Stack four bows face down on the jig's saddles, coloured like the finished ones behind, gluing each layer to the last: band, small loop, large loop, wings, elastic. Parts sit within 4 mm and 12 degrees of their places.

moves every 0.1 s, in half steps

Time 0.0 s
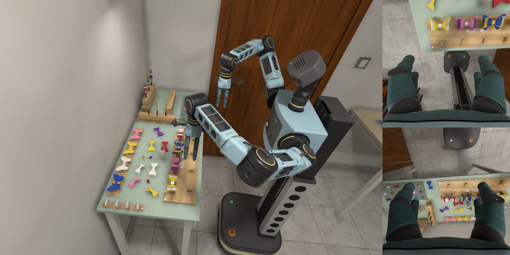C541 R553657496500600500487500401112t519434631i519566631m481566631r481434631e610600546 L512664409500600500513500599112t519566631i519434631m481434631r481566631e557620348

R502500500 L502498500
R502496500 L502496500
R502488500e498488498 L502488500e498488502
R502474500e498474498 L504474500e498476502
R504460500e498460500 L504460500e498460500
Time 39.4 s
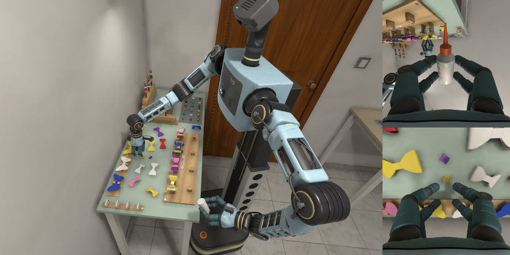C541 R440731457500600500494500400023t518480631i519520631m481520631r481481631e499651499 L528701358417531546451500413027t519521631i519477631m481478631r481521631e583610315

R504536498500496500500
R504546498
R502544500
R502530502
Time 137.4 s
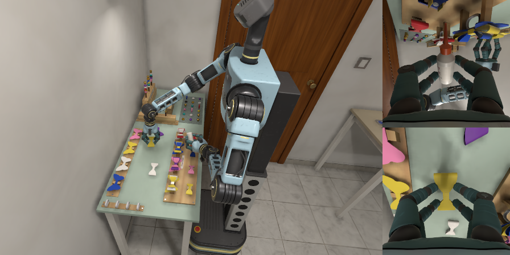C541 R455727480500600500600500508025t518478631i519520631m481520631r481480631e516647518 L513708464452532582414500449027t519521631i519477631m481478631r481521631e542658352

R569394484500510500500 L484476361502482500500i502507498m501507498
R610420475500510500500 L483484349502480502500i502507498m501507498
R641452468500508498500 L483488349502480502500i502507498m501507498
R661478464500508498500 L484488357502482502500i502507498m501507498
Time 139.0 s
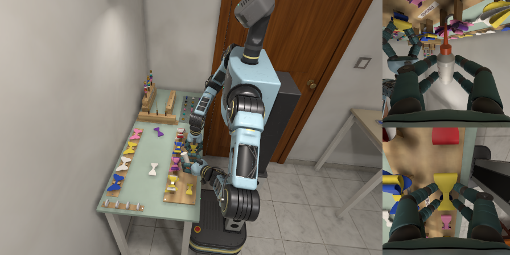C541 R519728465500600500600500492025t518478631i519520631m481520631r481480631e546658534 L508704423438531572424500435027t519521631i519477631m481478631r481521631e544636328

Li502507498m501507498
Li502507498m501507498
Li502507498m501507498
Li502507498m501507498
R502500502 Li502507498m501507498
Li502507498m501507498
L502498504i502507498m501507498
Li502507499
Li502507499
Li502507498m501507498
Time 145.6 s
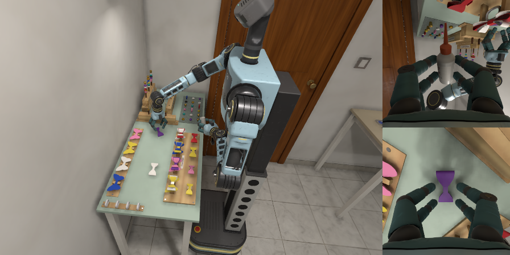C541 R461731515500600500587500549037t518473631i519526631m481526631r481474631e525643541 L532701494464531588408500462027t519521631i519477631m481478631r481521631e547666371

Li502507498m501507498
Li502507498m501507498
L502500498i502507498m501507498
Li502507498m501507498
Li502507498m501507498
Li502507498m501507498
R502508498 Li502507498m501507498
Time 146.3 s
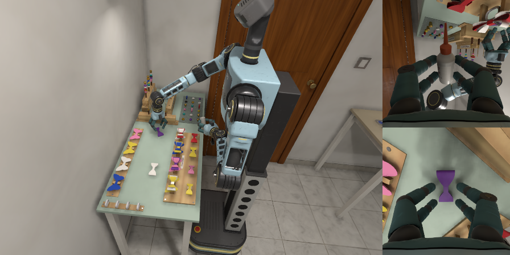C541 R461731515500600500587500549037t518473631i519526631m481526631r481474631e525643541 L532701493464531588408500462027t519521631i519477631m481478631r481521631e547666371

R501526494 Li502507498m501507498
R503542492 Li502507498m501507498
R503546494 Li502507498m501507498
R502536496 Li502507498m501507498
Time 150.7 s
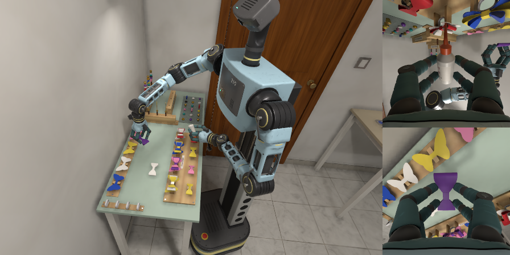C541 R442714464500600500561500580025t518479631i519520631m481520631r481479631e492637523 L516701473432531567430500429027t519521631i519477631m481478631r481521631e575666366

Li502507498m501507498 B500500582
Li502507498m501507498 B500500582
Li502507498m501507498 B500501582
Li502507498m501507498 B500501580
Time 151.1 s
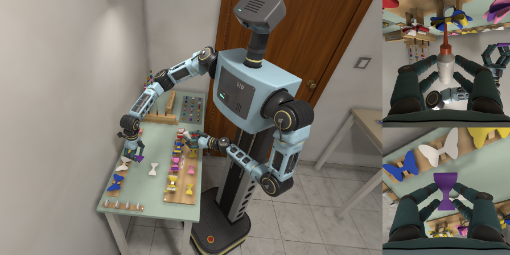C541 R441714431500600500539500592025t518479631i519520631m481520631r481479631e475637500 L510701458418531548449500414027t519521631i519477631m481478631r481521631e594666368

Li502507498m501507498 B500500576
Li502507498m501507498 B500500571
Li502507498m501507498 B500500566
Li502507498m501507498 B500500560
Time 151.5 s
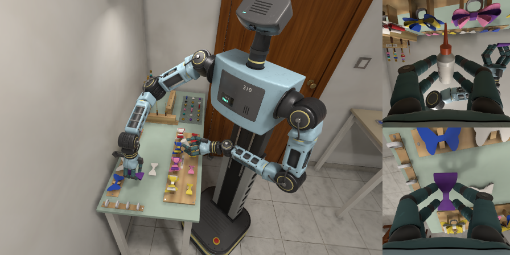C541 R446714404500600500520500598025t518479631i519520631m481520631r481479631e465637477 L508701444410531530468500405027t519521631i519477631m481478631r481521631e609666374

Li502507498m501507498 B500500553
Li502507498m501507498 B500500545
Li502507498m501507498 B500500536
Li502507498m501507498 B500500526
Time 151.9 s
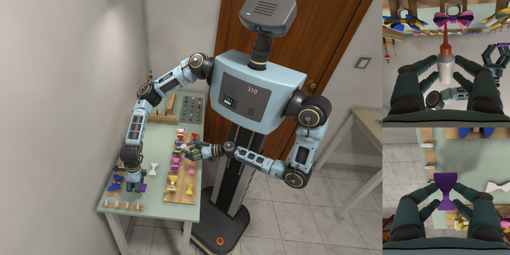C541 R452714388500600500507500600025t518479631i519520631m481520631r481479631e461637462 L509701436407531519480500402027t519521631i519477631m481478631r481521631e618666379

Li502507498m501507498 B500500516
Li502507498m501507498
Li502507498m501507498
Li502507498m501507498
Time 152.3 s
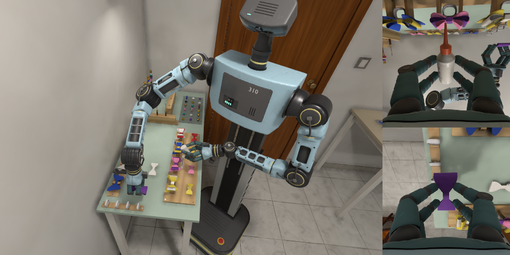C541 R453714386500600500505500600025t518479631i519520631m481520631r481479631e460637459 L509701435406531517482500402027t519521631i519477631m481478631r481521631e620666381

Li502507498m501507498
Li502507498m501507498
Li502507498m501507498
Li502507498m501507498
Li502507498m501507498
Li502507498m501507498
Li502507498m501507498
Li502507498m501507498
Li502507498m501507498
Li502507498m501507498
L502502500i502507498m501507498
L502520502i502507498m501507498
L502540502i502507498m501507498
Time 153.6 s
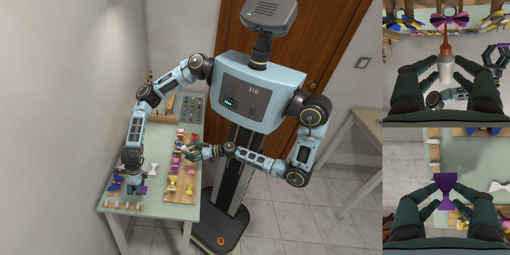C541 R453714386500600500505500600025t518479631i519520631m481520631r481479631e460637459 L509702434406531517482500402027t519521631i519477631m481478631r481521631e620666381

L502562502i502507498m501507498
L502572502i502507498m501507498
L504566502i502507498m501507498
L504550502i502507498m501507498
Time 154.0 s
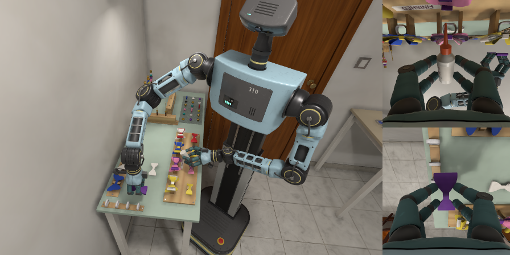C541 R453714386500600500505500600025t518479631i519520631m481520631r481479631e460637459 L509712435406530517482500402027t519521631i519477631m481478631r481521631e618666384

L504530500i502507498m501507498
Li502507498m501507498
Li502507498m501507498
Li502507498m501507498
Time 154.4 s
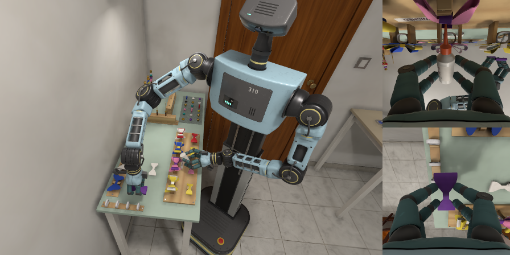C541 R453714386500600500505500600025t518479631i519520631m481520631r481479631e460637459 L509716435406531517482500402027t519521631i519477631m481478631r481521631e616667384

Li502507498m501507498
Li502507498m501507498
R509498505500504500500 L502490500i502507498m501507498
R522498514500512500500 L502472500i502507498m501507498
R542498532500526500500 L512456485500498500500i502507498m501507498
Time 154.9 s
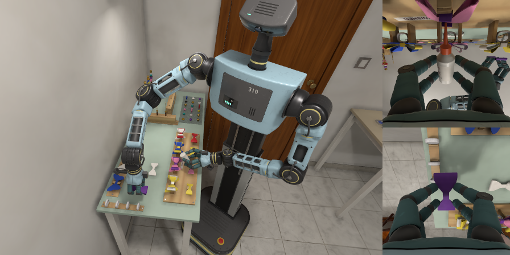C541 R454714387500600500507500600025t518479631i519520631m481520631r481479631e460637460 L509715435406531517482500402027t519521631i519477631m481478631r481521631e617667385

R566498549500540500500 L531446456500494500500i502507498m501507498
R590500568500556500500 L556452421500488500500i502507498m501507498
R610500580500568500500 L572464393500484502500i502507498m501507498
R623500589502576500500 L583476376500482502500i502507498m501507498
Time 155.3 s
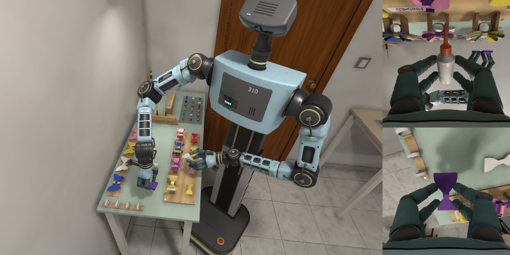C541 R466714396500600499534501594025t518479631i519520631m481520631r481479631e461638469 L515708424406532512487500401027t519521631i519477631m481478631r481521631e628664379

R629500594502578500500 L588484367500480502500i502507498m501507498e584448428
R630500596502580500500 L588488367500480502500i502507498m501507498e578442429
R630500598502582500500 L582488374500480502500i502507498m501507498e569438434
R630498598502582498500 L570490391498482502500i502507498m501507498
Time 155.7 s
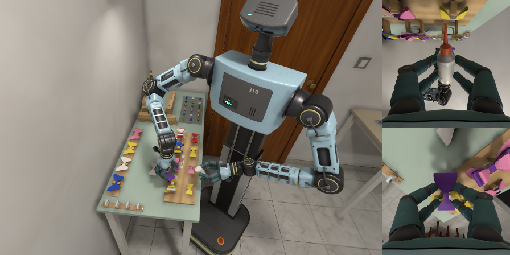C541 R487714411499600500572501570025t518479631i519520631m481520631r481479631e464639481 L529705403405532503497500400027t519521631i519477631m481478631r481521631e641655367

R630498598500582498500 L553492418i502507498m501507498
R628502596500582498500 L536494448500492502500i502507498m501507498
R623512593500580500500 L519496474i502507498m501507498
R603530577502578500500 L509498489i502507498m501507498
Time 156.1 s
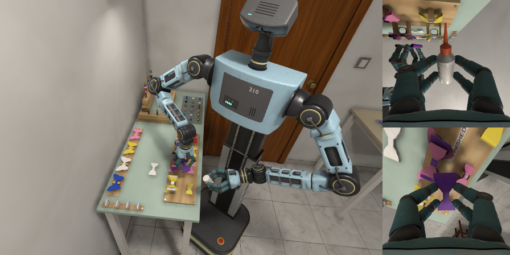C541 R508715427499600500595501531025t518479631i519520631m481520631r481479631e470642491 L536704392405531498503500400027t519521631i519477631m481478631r481521631e646648362

R573556554502574500500e547530527 L502500498500498500500i502507498m501507498
R540570530502562500500e529522507 Li502507498m501507498
R517568512500540498500e511514491 L500500500i502507498m501507498
R505550506500520498500e498508486 Li502507498m501507498
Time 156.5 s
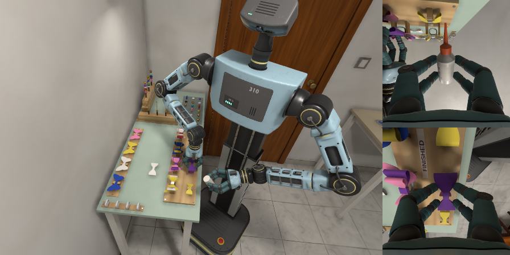C541 R517724434499600501600501495025t518479631i519520631m481520631r481479631e476646493 L537704392405531497504500400027t519521631i519477631m481478631r481521631e647648362

R500528502500508500500e495504491 Li502507498m501507498
Li502507498m501507498
Li502507498m501507498
Li502507498m501507498
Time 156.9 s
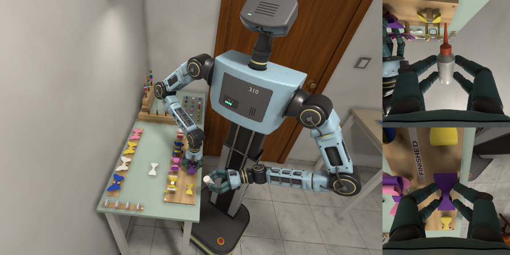C541 R517728434499600501600501491025t518479631i519520631m481520631r481479631e476647492 L537704391405531497504500400027t519521631i519477631m481478631r481521631e647648362

Li502507498m501507498
Li502507498m501507498
Li502507498m501507498
Li502507498m501507498
R498500500 L500500502i502507498m501507498
Li502507498m501507498
Li502507498m501507498
Li502507498m501507498
Li502507498m501507498
R502500502 L500498500i502507498m501507498
R502502502 Li502507498m501507498
